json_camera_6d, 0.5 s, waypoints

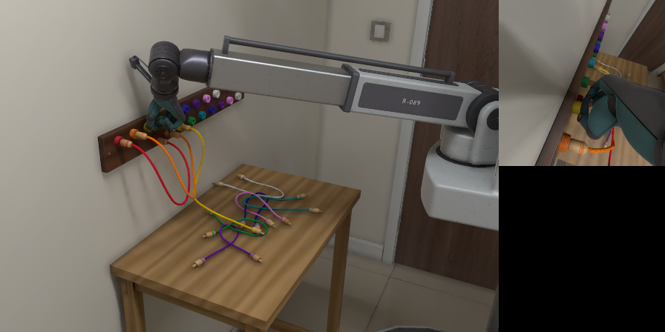R -249 -85 1325, -51 80 30, 48 -2 88, 0, tips 17 49 100, 19 57 103, 7 33 74, -8 28 65, -17 31 57. Base. Camera 784, 1 -91 -42
{"arm": {"position": [-0.249, -0.085, 1.325], "rotation": [-0.709, -0.597, 0.376, 0.483, -0.022, 0.875], "gripper": 0.000, "thumb": [0.017, 0.049, 0.100], "index": [0.019, 0.057, 0.103], "middle": [0.007, 0.033, 0.074], "ring": [-0.008, 0.028, 0.065], "little": [-0.017, 0.031, 0.057]}, "base": [0.000, 0.000, 0.000]}

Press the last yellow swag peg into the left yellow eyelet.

{"arm": {"position": [-0.242, -0.092, 1.314], "rotation": [-0.729, -0.588, 0.350, 0.453, -0.030, 0.891], "gripper": 0.014, "thumb": [0.017, 0.023, 0.105], "index": [0.017, 0.072, 0.105], "middle": [0.006, 0.035, 0.083], "ring": [-0.009, 0.031, 0.077], "little": [-0.018, 0.031, 0.066]}, "base": [0.000, 0.000, 0.000]}
